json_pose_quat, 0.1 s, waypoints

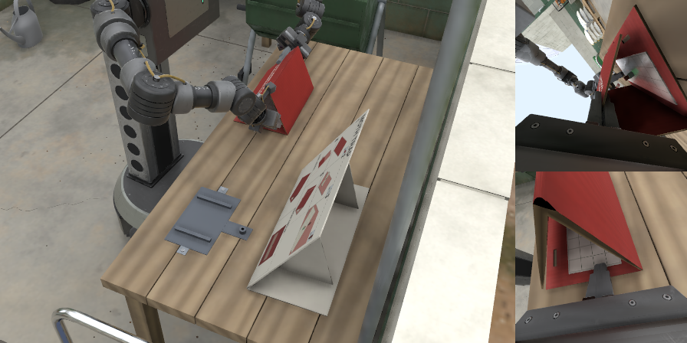R 478 -111 818, -7 65 -76, 99 13 2, 0. L 410 102 896, 4 -99 -11, 76 10 -64, 2. Base. Camera 1082 -1236 1872, -35 62 -70, 87 50 1
{"right": {"position": [0.478, -0.111, 0.818], "rotation": [0.255, -0.616, -0.707, -0.235], "gripper": 0.000}, "left": {"position": [0.410, 0.102, 0.896], "rotation": [0.293, 0.302, 0.682, -0.598], "gripper": 0.002}, "base": [0.000, 0.000, 0.000]}

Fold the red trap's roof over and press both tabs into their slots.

{"right": {"position": [0.478, -0.111, 0.810], "rotation": [0.253, -0.620, -0.706, -0.229]}, "left": {"position": [0.411, 0.102, 0.890], "rotation": [0.310, 0.317, 0.674, -0.591], "gripper": 0.000}}
